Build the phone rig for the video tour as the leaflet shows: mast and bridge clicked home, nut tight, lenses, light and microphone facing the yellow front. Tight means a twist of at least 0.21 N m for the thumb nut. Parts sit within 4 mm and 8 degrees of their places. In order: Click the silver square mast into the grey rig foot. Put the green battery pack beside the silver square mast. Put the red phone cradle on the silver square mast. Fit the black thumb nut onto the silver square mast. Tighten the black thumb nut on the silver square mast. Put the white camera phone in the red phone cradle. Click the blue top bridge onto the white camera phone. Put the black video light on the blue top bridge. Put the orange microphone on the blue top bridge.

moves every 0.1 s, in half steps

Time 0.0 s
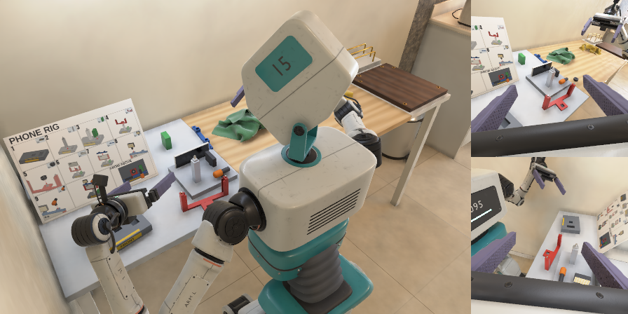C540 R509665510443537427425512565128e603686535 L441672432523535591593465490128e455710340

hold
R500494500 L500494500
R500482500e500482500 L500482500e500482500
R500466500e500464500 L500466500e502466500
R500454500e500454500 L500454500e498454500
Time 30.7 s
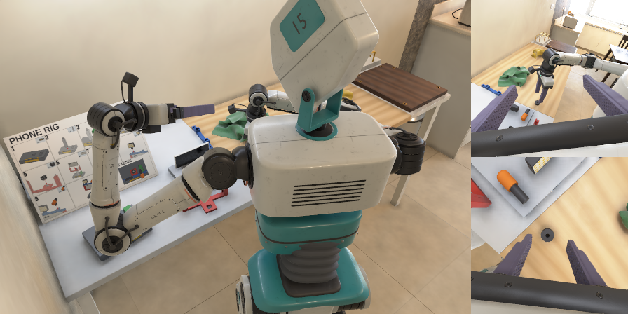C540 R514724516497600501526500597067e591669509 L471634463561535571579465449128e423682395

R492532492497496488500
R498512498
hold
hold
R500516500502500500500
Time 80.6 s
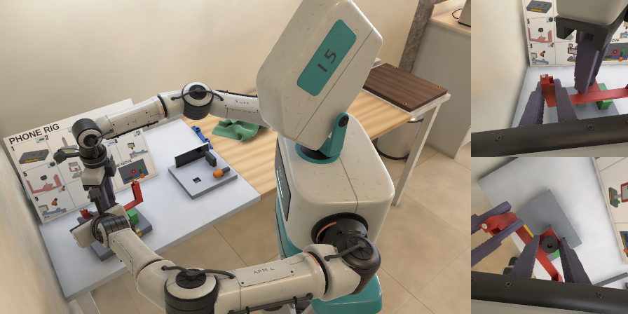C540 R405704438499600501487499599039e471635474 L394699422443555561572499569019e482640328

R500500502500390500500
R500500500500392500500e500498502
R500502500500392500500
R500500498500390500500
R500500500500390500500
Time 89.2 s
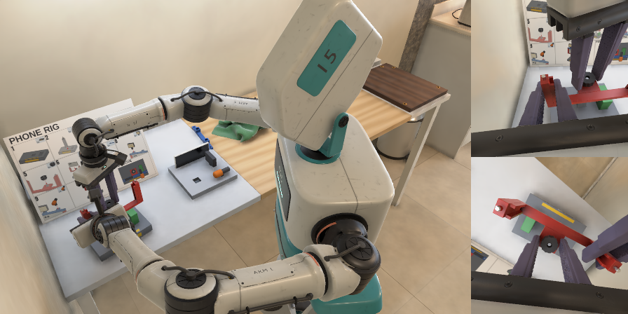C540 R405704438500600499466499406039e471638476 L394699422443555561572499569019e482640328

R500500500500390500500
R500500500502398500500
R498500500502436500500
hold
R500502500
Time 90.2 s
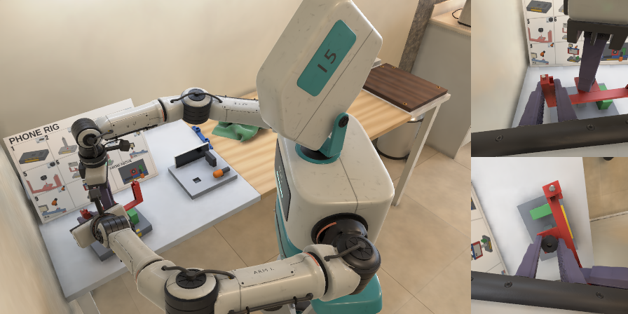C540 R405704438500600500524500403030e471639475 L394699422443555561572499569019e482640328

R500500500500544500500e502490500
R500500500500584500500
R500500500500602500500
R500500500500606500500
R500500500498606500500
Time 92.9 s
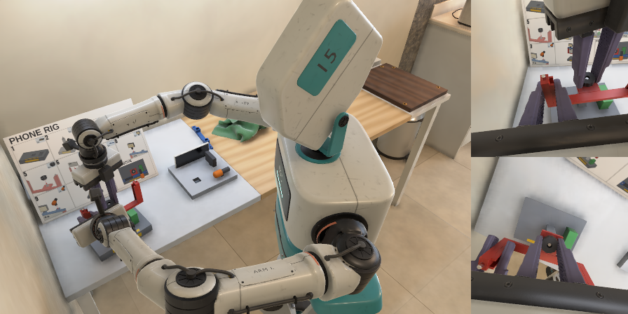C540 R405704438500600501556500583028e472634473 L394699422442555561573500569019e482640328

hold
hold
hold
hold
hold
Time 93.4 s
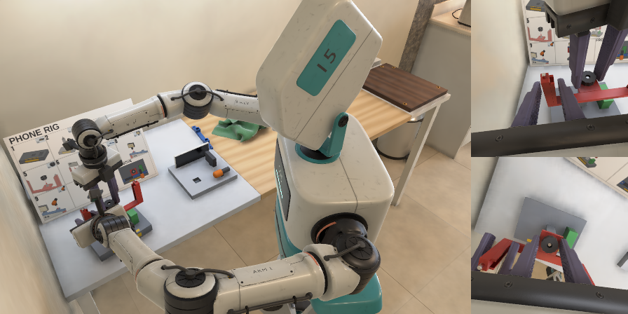C540 R405704438500600501557500582040e472634474 L394699422443555561573500569033e481640328

L500498500
hold
hold
R500474502500502500500 L513486487
R502448506502506502500 L528472471
R511440519504518504500e513452521 L542460458
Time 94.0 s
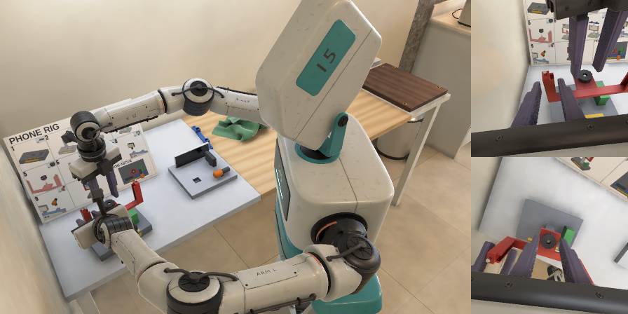C540 R406697439499600502560500580040e472631474 L397695418442555561572500569033e483637325

R520452535506530506505 L553460453
R525468551508536508500 L565464453
R529482560508536506500 L576470456
R533490562508536506500 L584478462500500498500
R535496564508536506500 L588484467e553494437
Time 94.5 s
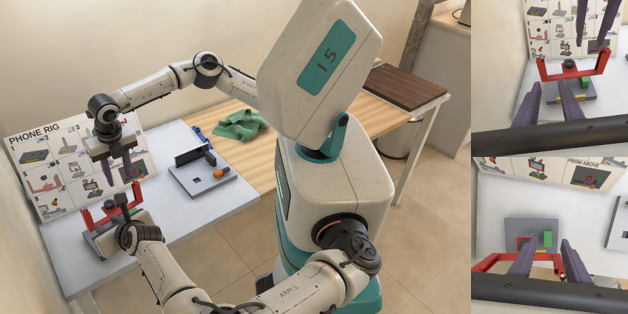C540 R413691454493599510583500556045e478619489 L417687406442555561572500569033e496630307

R535500564510536505500 L590490471e551500445
R535502564510536503500 L589494475e551506449
R535504564510536503500e520494543 L579498480e544510456
R535508566510536503500e518502545 L565500483e536510468
R535508564510536503500e516504541 L536500492
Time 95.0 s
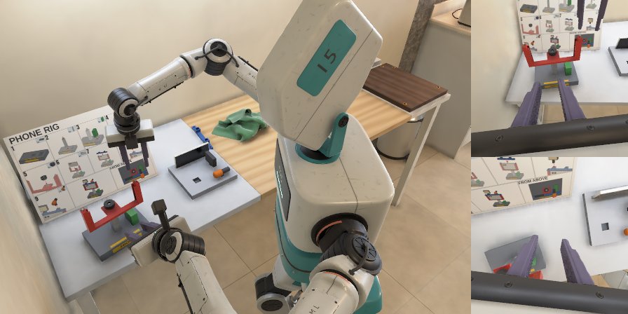C540 R423692471494598521597500525045e485615502 L437685400442555561572500569033e508632294

R537508564512536501500e514510541 L512500499
R537510564512536501500
R537512564510536499500
R537510562510536499500
R537510562512536499500e512518533
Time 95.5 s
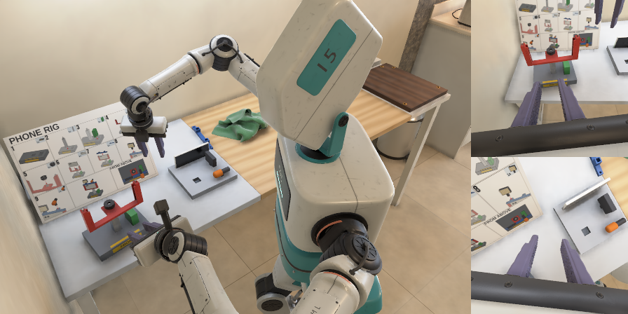C540 R432694487502595530600500494045e489616512 L438685400443555561572499569033e509632293

R539512562512536497500e510522533
R539516562510536497500
R539516560510536497500
R539516560510536497500
R539516560510536495500
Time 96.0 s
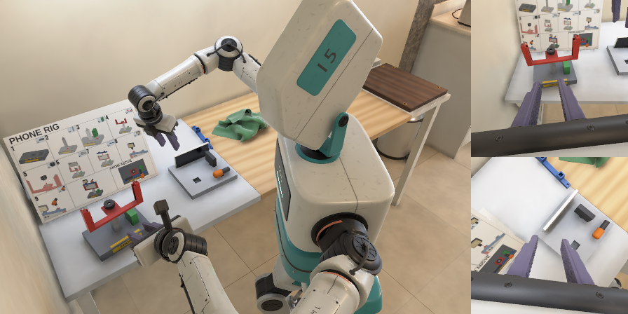C540 R443698505517592537591500458045e493620520 L437685400443555561572499569033e509632293

R537518558510536495500
R537522556510534495500
R539526554510536493500
R537532550508536492500
R536538546508536492500
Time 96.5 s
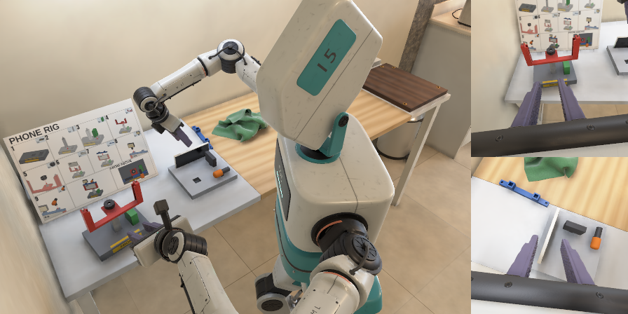C540 R454706520535587536571500430045e496625526 L437685400443555561572499569033e509632293

R530542536506532492500
R523546525506528492500e494536508
R511530513504516496500e496528506
R504510504
hold
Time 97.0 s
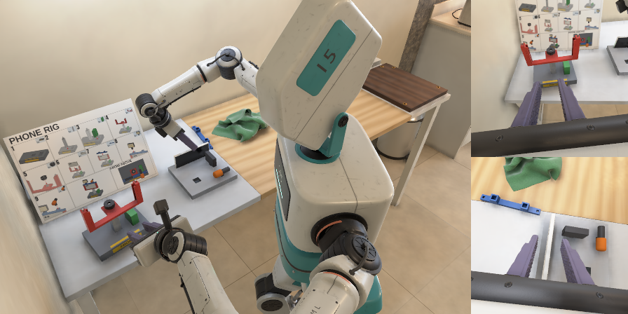C540 R458713524544584532559500419045e495632528 L437685400443555561572499569033e509632293

hold
hold
hold
R504520500498502500500
R506540502498504500500
R508548504500504500500
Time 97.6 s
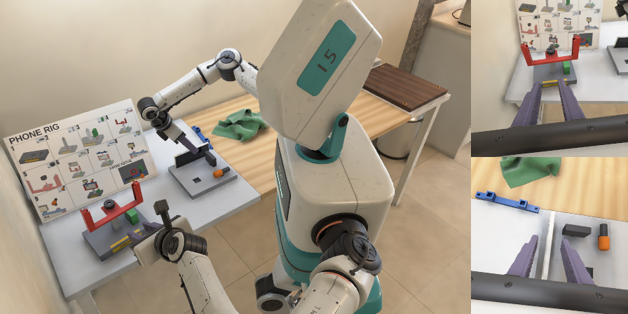C540 R459719525544584531557500418045e494633528 L437685400443555561572499569033e509632293

R506542504
R504534502e500524506
R502526502e502526508
R502514502
hold
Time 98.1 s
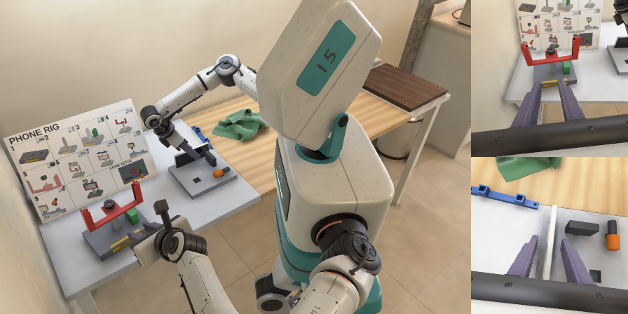C540 R460725525545584531557500418045e494639529 L437685400443555561572499569033e509632293

hold
R500500500500500500460
R500500500500500500460
R500500500500500500460
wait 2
R500500500500500500477
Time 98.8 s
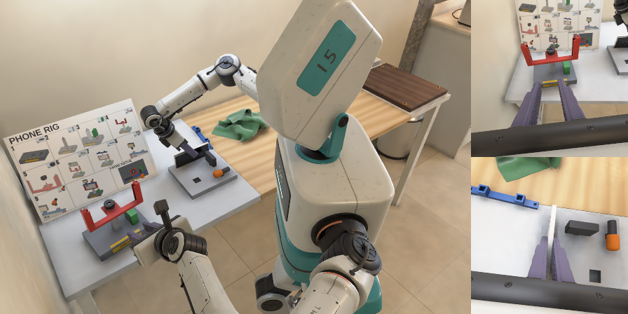C540 R460725525544584531557500418009e494639529 L437685400443555561572499569033e509632293

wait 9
R502500498
hold
hold
hold
R500472500
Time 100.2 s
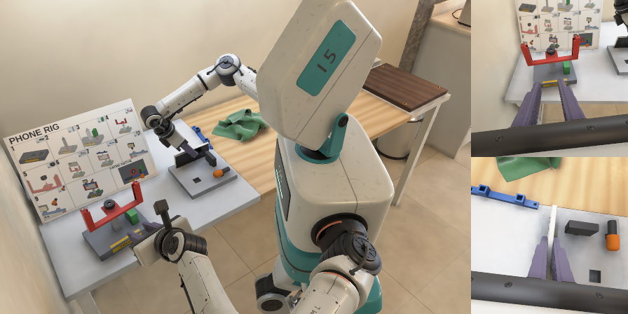C540 R460725525544584531557500418009e494639529 L437685400443555561572499569033e509632293

R500444498498498500500
R496436494498486500500
R492446492500470500500
R487454485502462498500
R483458481502462498500
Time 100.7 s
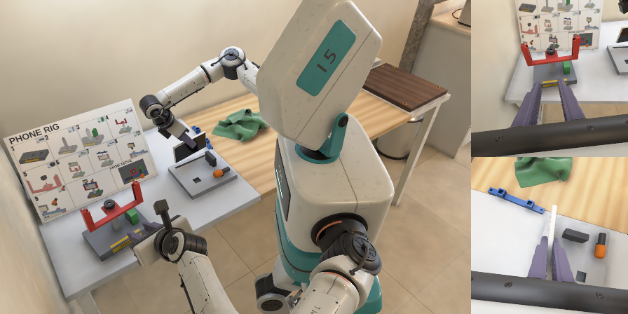C540 R459713524539585537569500428009e497632530 L437685400443555561572499569033e509632293

R481462475500462500500
R481464473500462500500
R479466471500462500500
R478470469500464500500
R478472467500464500500
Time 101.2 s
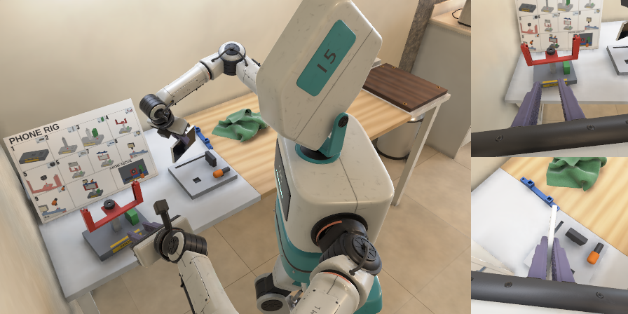C540 R453702516522584549592500460009e496627527 L437685400443555561572499569033e509632293

R478472467500462500500e497476486
R478472465500462500500
R478472465500462500500
R476474465498462500500
R476476463498462500500
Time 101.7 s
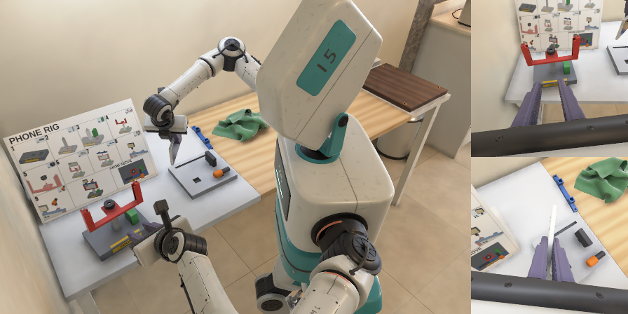C540 R446695507503584554600500495009e495622524 L437685400443555561572499569033e509632293

R476476463500462500500
R476474461500462500500
R476476461500462500500
R476478461500462500500
R476476461500462500500
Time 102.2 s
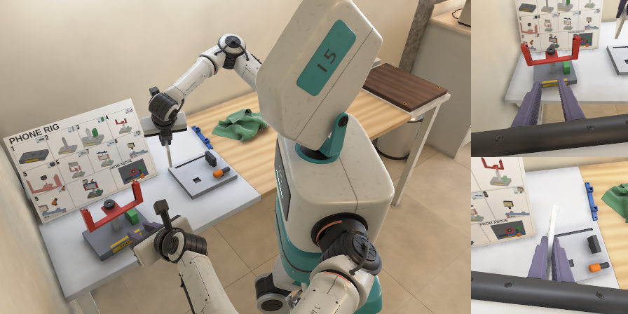C540 R440689496484584551595500531009e495619521 L437685400443555561572499569033e509632293

R476476459500462500500e503484490
R476478457500462500500e503484490
R476478457500462500500e502488494
R476478459500462500500
R476478459500462500500
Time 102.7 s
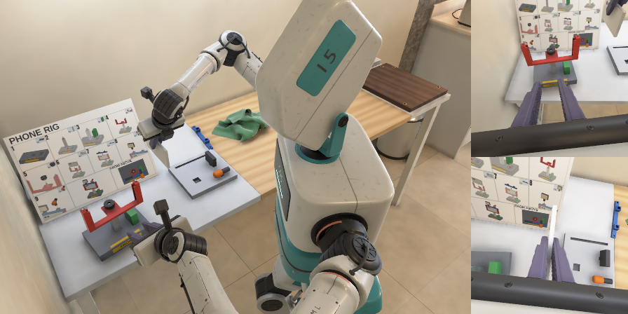C540 R433683485467584542578499563009e495616519 L437685400443555561572499569033e509632293

R476478457498462500500
R478478457498462500500
R478478457500462502500
R478478457500462502500
R478478455500462500500
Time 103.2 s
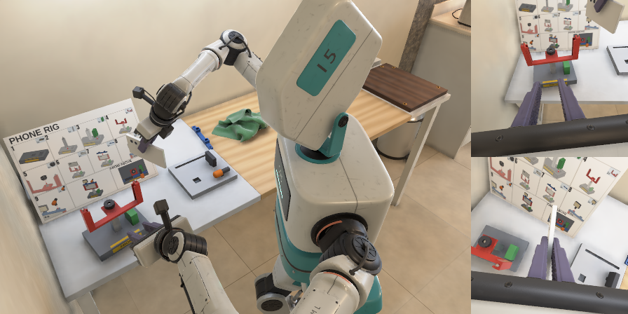C540 R427677473454584527551500586009e496615519 L437685400443555561572499569033e509632293

R478480455500464500500
R478480455500462500500e500496496
R480480455500462500500e500496498
R480478455498462500500e498500500
R480480453498462500500
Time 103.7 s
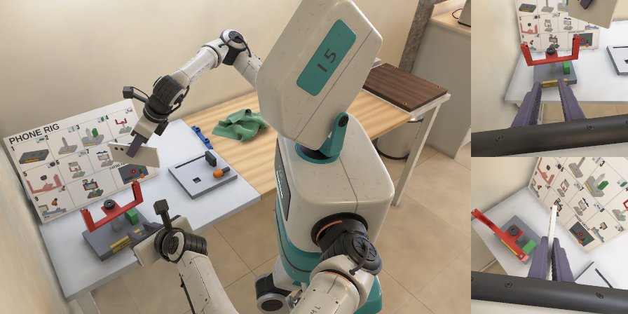C540 R421671460448585510517499599009e495615519 L437685400443555561572499569033e509632293

R480482455500462500500
R480482453500462502500
R480484453500462502500
R480484453500462500500
R482484453500462500500
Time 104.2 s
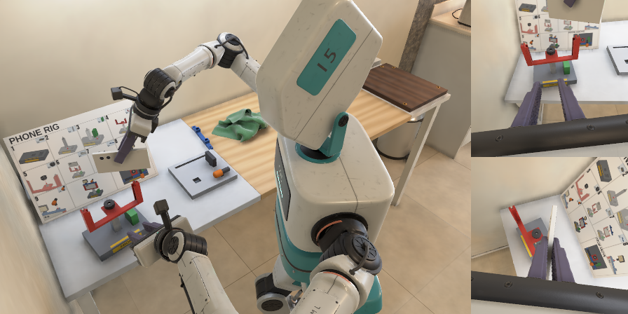C540 R416667448448585491481499598009e492617517 L437685400443555561572499569033e509632293

R482486453500462500500
R482488453498462502500
R482492453498462500500
R482500453500462500500
R484510455500462502500
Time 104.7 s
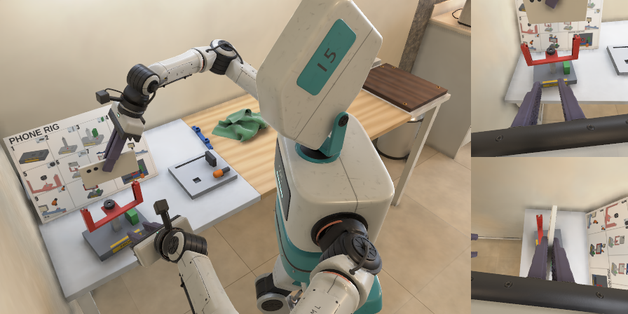C540 R412665436454585474451500587009e487620512 L437685400443555561572499569033e509632293

R490524467500466502500
R495532482500472500500
R498524492500482500500
hold
hold
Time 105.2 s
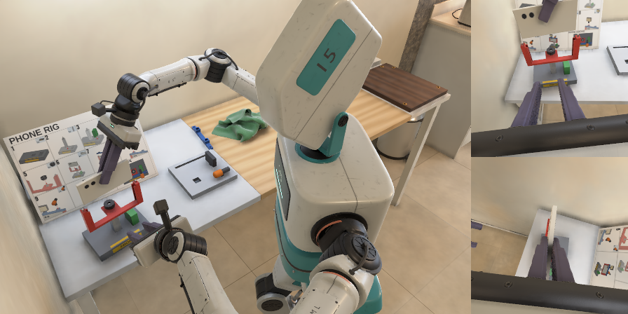C540 R409671430462585464431499572009e484626511 L437685400443555561572499569033e509632293

hold
R502506502e504496502
R502516502498502500500
R502520502
R500520502
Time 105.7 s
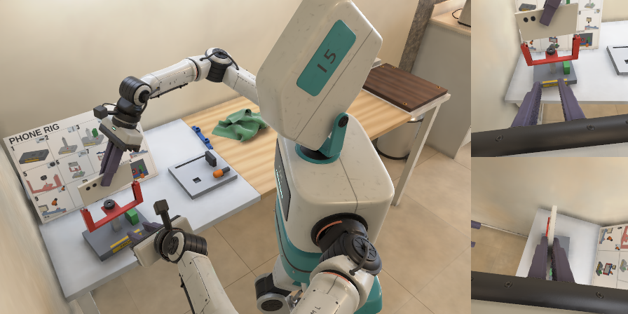C540 R410674430461584463431500573009e484626512 L437685400443555561572499569033e509632293

R500516500
R500512500
R500510500
R500510500
R502510500
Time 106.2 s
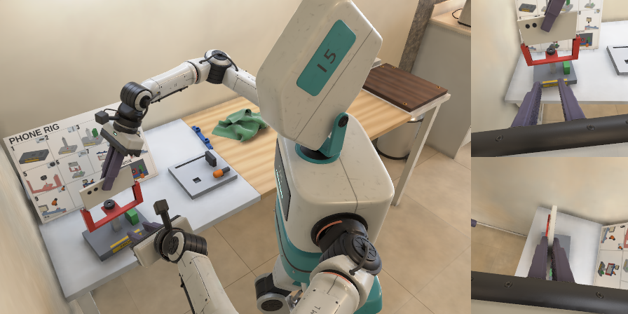C540 R410677430461584463431500573009e484628512 L437685400443555561572499569033e509632293

R502510500
hold
hold
hold
R500514500
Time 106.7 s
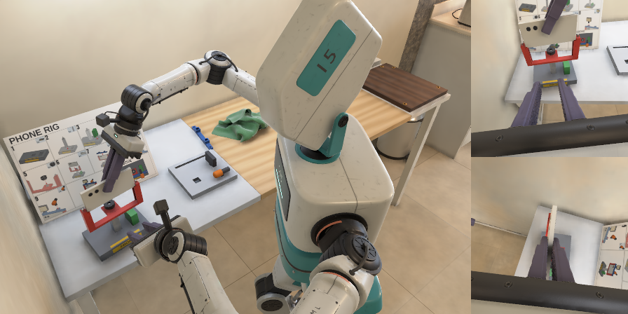C540 R410679430461584463431500573009e484628512 L437685400443555561572499569033e509632293

R500530500
R500542500
R500546500
R500544500
R502540502
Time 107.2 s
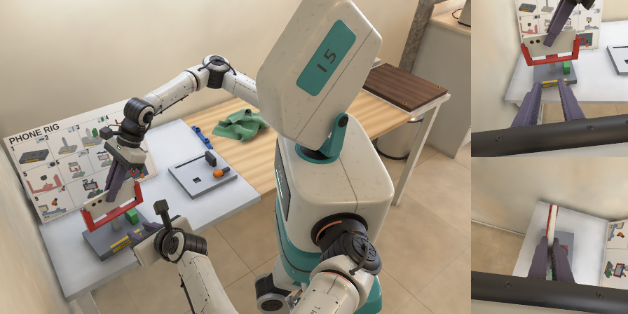C540 R410690430461585463431500573009e483633513 L437685400443555561572499569033e509632293

R502532502
R500524500
R500512500
hold
hold
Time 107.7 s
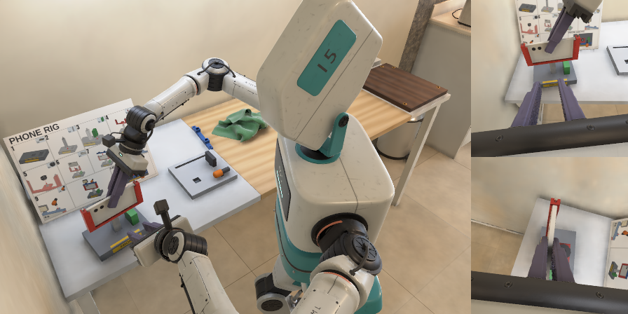C540 R410694430461584463431500573009e483635514 L438685400443555561572499569033e509632293

R502506500500500500514
hold
hold
R500504500
R500500500500500500500
hold
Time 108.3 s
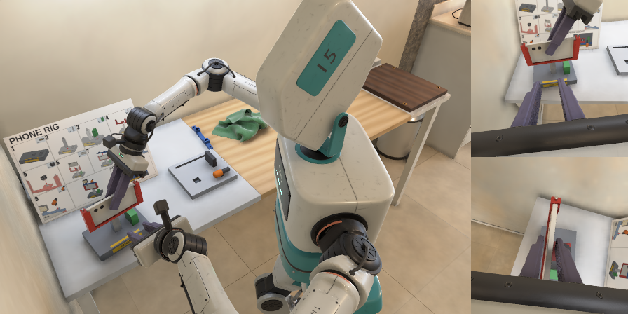C540 R410695430461584463431500573023e483635514 L438685400443555561572499569033e509632293

hold
hold
R500470500e502482496
R500440502500502500500e506470496
R501422518500510500500e514464505
R502424542500520500531
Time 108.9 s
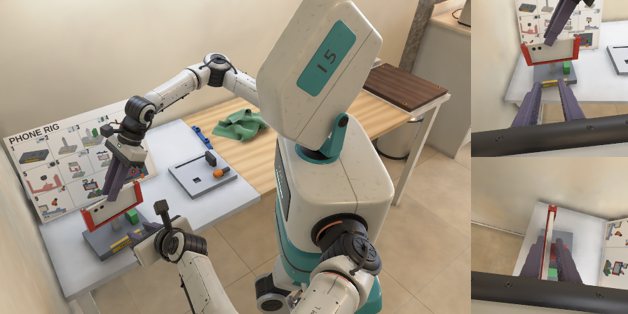C540 R410685432460584464434500575023e484630514 L437685400443555561572499569033e509632293

R504450574500528500500
R509482601500534500500
R510506613500536500500
R510516615500536500500
R510524611500536500500e549510551
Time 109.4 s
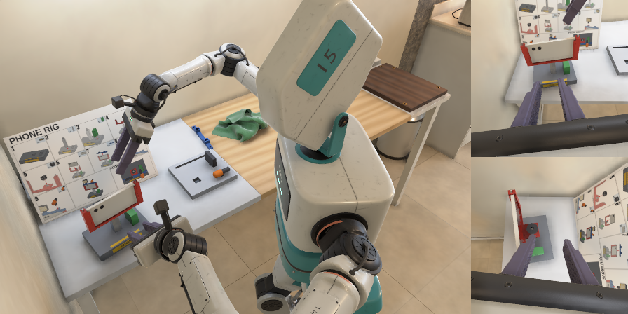C540 R412680458450584478459500591054e496629528 L438685400443555561572499569033e509632293

R512528611500538500500
R514528611500538500500
R518530609502536500500 L500500500
R524532607502536500500
R528532608500536498500
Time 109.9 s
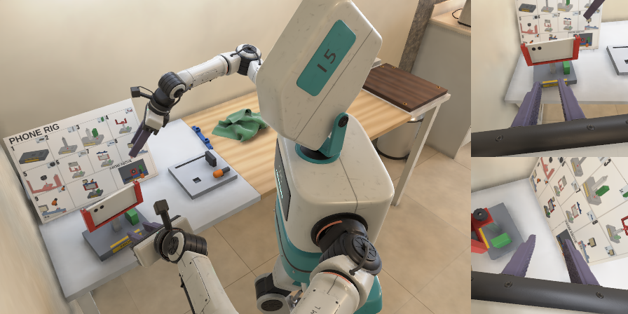C540 R417688488445583496493500600054e510635540 L437685400443555561572499569033e509632293

R533530606500536500500e554524533
R539530604502536500500
R545530600502536500500
R549532599500536498500
R553530597500536500500
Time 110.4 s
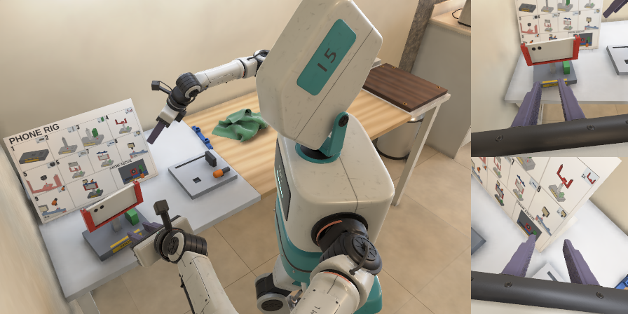C540 R428696516447584514527500596054e526643548 L438685400443555561572499569033e509632293

R557530595500538500500
R563530591502538500500
R565530590502536500500
R568532588500536500500
R570536588500536498500e562534501
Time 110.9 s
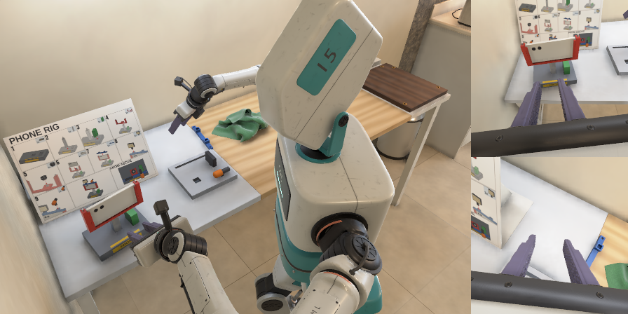C540 R445704541454583532558501582054e544653551 L438685400443555561572499569033e509632293

R568538586502536498500e556534499
R564544583502536500500e546530494
R558552579500536500500
R548560571500536500500
R533564552502530500500
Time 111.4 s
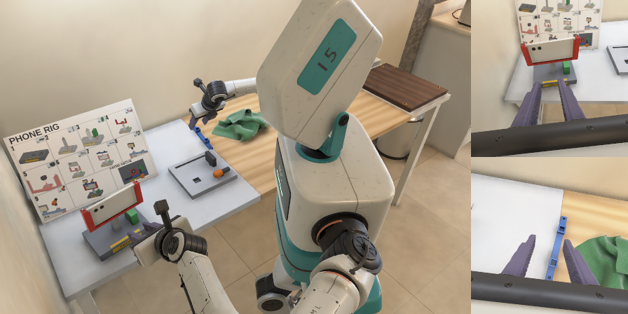C540 R460716561466583544580501560054e556659551 L438685400443555561572499569033e509632293

R516556533502522500500
R505534516
hold
hold
hold
hold
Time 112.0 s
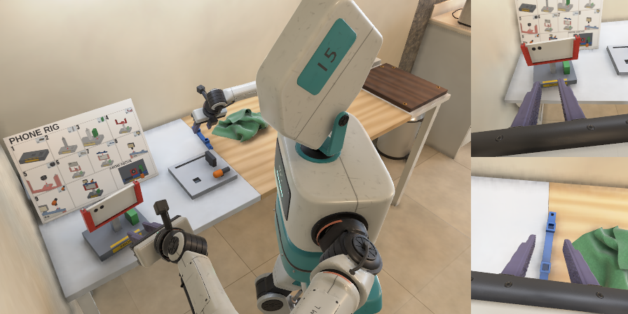C540 R463725567472583549587500549054e555658551 L438685400443555561572499569033e509632293

R500518502500502500500
R498534504500504498500
R498538506
R496532504
R498528504e492488504
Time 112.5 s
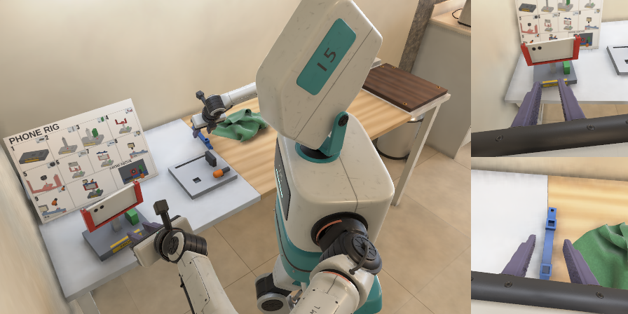C540 R463733568474583549588499548054e551657551 L437685400443555561572499569033e509632293

R498520502e492490502
R500512500498500500500e496492502
Re500496500
hold
R500500500500500500460
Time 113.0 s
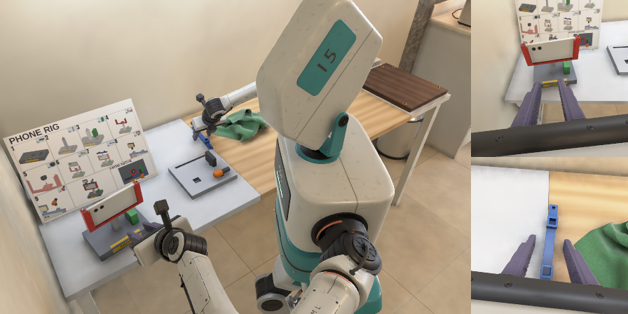C540 R463735568473583549588500548054e550655551 L438685400443555561572499569033e509632293

R500500500500500500460
R500500500500500500460
hold
R500500500500500500460
R500500500500500500474
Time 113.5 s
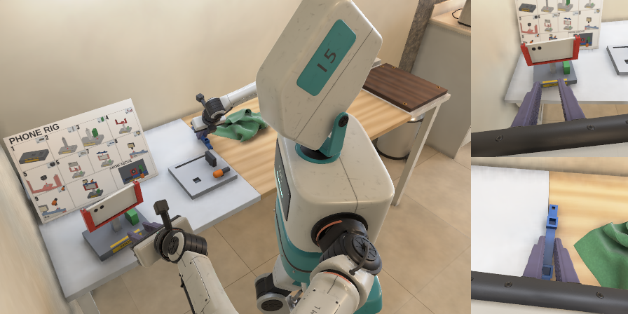C540 R463736568473583549588500548017e550655551 L438685400443555561572499569033e509632293

hold
hold
hold
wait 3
R498472498500496500500
R496444492500492500500
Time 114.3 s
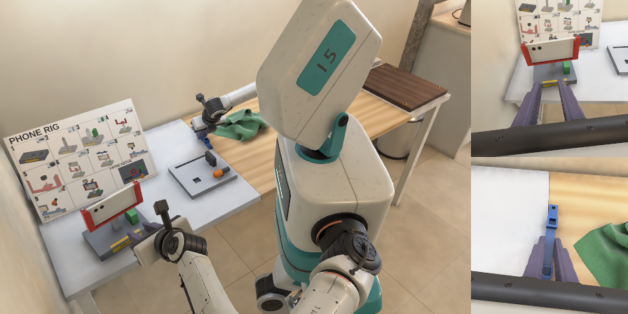C540 R462733568473583548587500549017e551655551 L437685400443555561572499569033e509632293

R488428469500482500500
R475426445500470500500
R466432426500466500500
R464440416500466500500
R461446410502464500500
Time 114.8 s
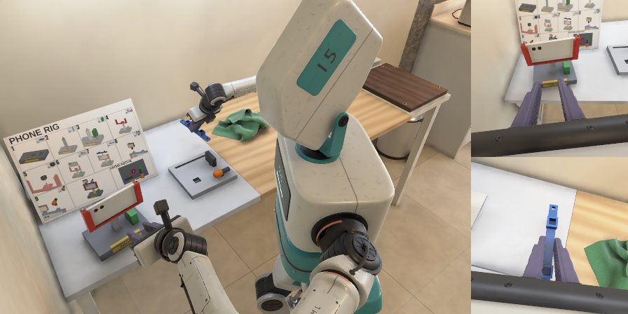C540 R456715553462583540572500570017e552655551 L437685400443555561572499569033e509632293

R461450408500464500500
R461454404500464500500
R459456402500464500500
R459460402498464500500
R461460402498464500500
